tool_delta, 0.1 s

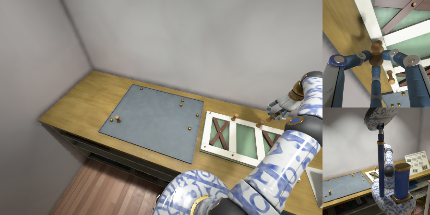R 637 617 447, 0 100 1, -94 0 -35, 22, tips 0 -19 146, 16 9 146, -17 9 146. Base. Camera 773, 0 78 63, 100 0 0

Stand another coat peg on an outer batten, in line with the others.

R501499500500500500485t500509496i489492494m511493495 B500465500
